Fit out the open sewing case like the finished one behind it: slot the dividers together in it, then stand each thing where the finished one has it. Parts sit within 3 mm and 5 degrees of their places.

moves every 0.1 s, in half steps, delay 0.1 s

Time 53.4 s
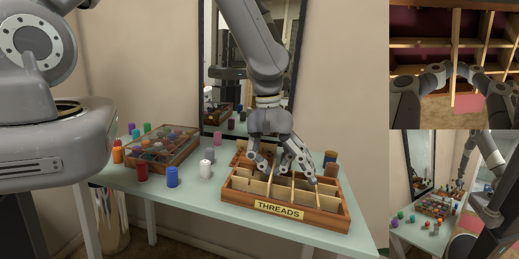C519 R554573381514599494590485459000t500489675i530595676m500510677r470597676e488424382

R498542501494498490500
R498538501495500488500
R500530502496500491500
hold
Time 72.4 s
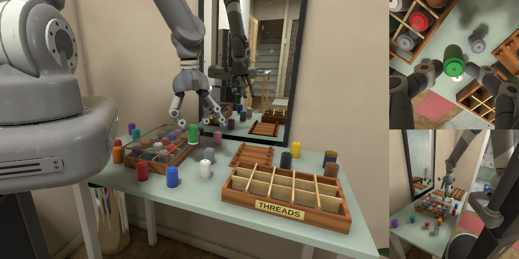C519 R503551416504600501596496528030t500472675i530597676m500526678r470595677e450406376

R561500412500496500500
R561500412498496500500
R560500414499496498500
R558500413499494498500e533498481
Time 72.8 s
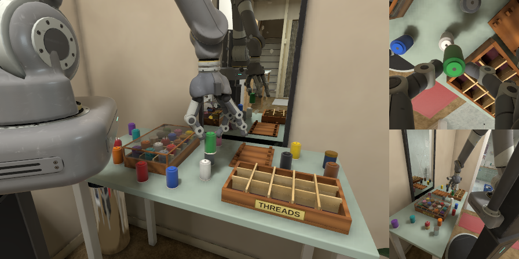C519 R517551397504600502595496531030t500472675i530597676m500526678r470595677e459405370

R556500413500494500500e535500484
R554504423500496500500e536504486
R538516446498498500500
R519526472
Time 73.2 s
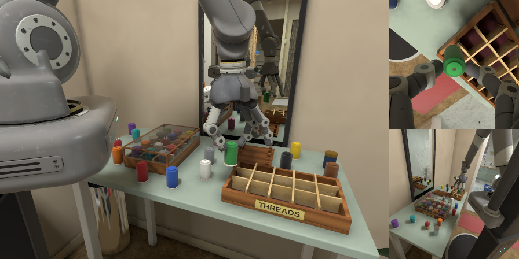C519 R530552378504600502594496535030t500472675i530597676m500526678r470595677e467405367

R506520491
hold
hold
hold
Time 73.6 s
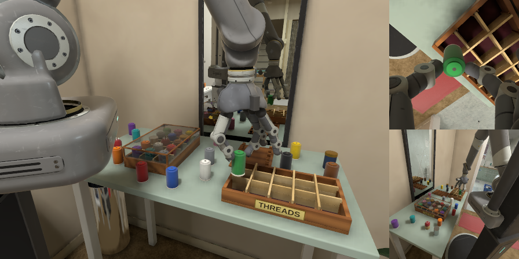C519 R531555377504600501594496535030t500472675i530597676m500526678r470595677e469407368

R500522498
R502546499
R502560499
R500562498
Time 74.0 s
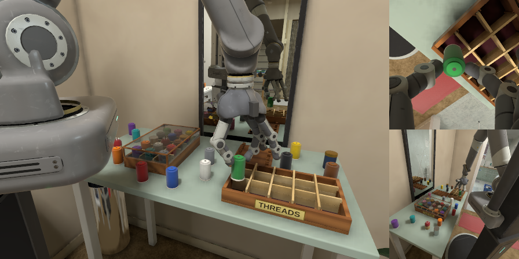C519 R531564377504600501594496535030t500472675i530597676m500526678r470595677e476411372

R499550498
R500532500t500509498m500486496
R500516500t500503499m500495499
R500508500500500500500t500499500m500501500
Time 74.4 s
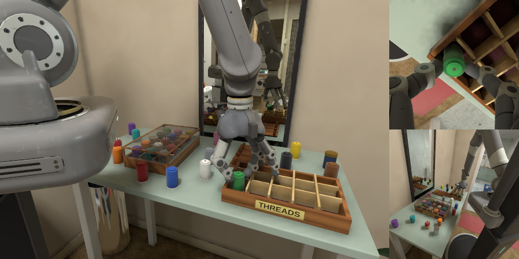C519 R531572376504600501593496535031t500472676i530597676m500526678r470595677e482415374

Rt500498500m500502500
Rt500497500m500503500
Rt500496500m500504500
Rt500494500i500513492m500505500r500515492
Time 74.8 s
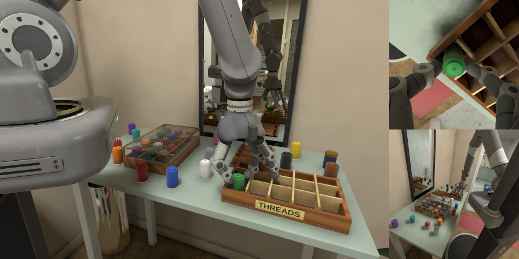C519 R531572376504600501594496535037t500469676i530597676m500529678r470595677e483415374

Rt500496500i500516490r500522487
Ri500516490m500502500r500522486
R497484503i500516489r500515490
R494458507i500512491r500510492
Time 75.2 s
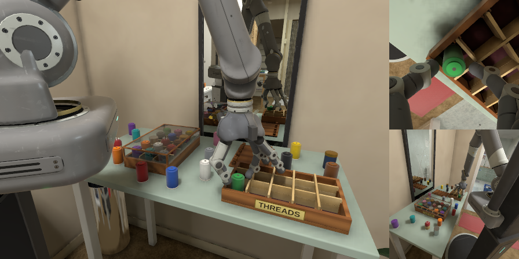C519 R531571377504600501594496535045t500465676i530615665m500533678r470617663e481414374

R483446520500496500500i500509492r500507494
R466450539500488500500i500504496
R453470556500482500500i500505496
R446492569500478500500i500505496
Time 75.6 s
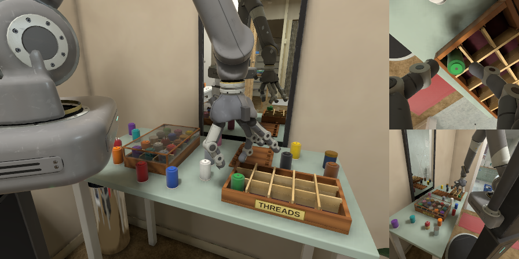C519 R524561385504600502590495542045t500465676i530620661m500533678r470624658e469408372

R443506572500478500500r500501499
R444510569500480500500
R453508556500484500500
R465504541500488502500
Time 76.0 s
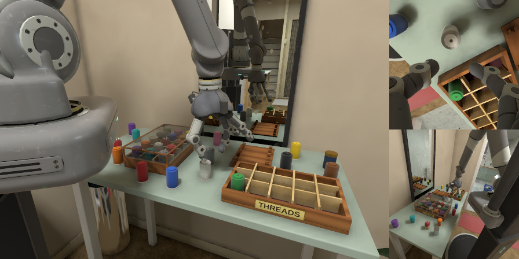C519 R512562399504600502583495555045t500465676i530623658m500533678r470624657e463409377

R482502522501492502500
R494500507
R500500500
hold
